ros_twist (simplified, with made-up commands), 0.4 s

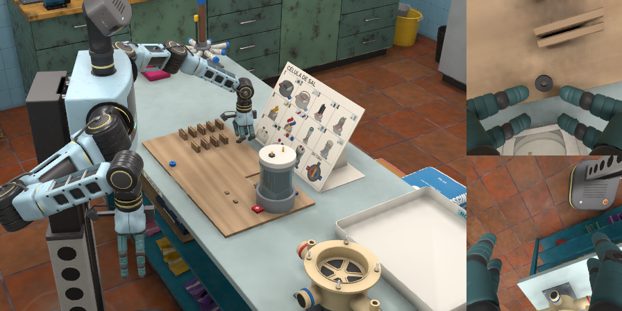R 132 -489 318, 0 0 -100, 0 100 0, 112, tips 19 -66 131, 19 66 131, -19 66 131, -19 -66 131. L 494 477 17, 0 0 -100, -16 99 0, 29, tips 19 23 109, 19 -23 109, -19 -23 109, -19 23 109. Base. Camera 248 -1570 1248, 8 84 -53, 100 -10 0

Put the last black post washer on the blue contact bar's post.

right_twist: {linear: {x: 0.000, y: 0.000, z: 0.000}, angular: {x: 0.00, y: 0.00, z: 0.00}}
right_gripper: {position: 0.112}
right_thumb: {thumb_x: 0.000, thumb_y: 0.000, thumb_z: 0.000}
right_index: {index_x: 0.000, index_y: 0.000, index_z: 0.000}
right_middle: {middle_x: 0.000, middle_y: 0.000, middle_z: 0.000}
right_ring: {ring_x: 0.000, ring_y: 0.000, ring_z: 0.000}
left_twist: {linear: {x: 0.000, y: -0.002, z: -0.021}, angular: {x: 0.00, y: 0.00, z: 0.00}}
left_gripper: {position: 0.030}
left_thumb: {thumb_x: 0.000, thumb_y: 0.000, thumb_z: 0.000}
left_index: {index_x: 0.000, index_y: 0.000, index_z: 0.000}
left_middle: {middle_x: 0.000, middle_y: 0.000, middle_z: 0.000}
left_ring: {ring_x: 0.000, ring_y: 0.000, ring_z: 0.000}
cmd_vel: {linear: {x: 0.000, y: 0.000}, angular: {z: 0.000}}
